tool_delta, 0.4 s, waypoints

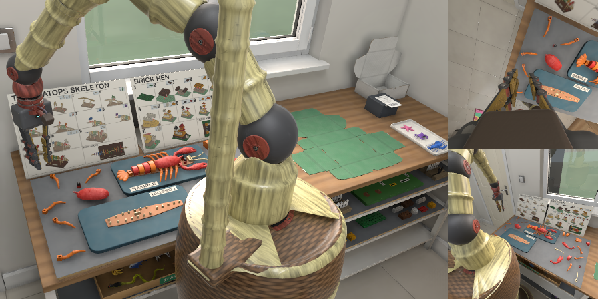R -464 754 1004, 0 100 0, 62 0 78, 26. Base. Camera 1000, 5 56 83, 100 -9 0

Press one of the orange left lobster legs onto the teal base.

R500501600 B500500500
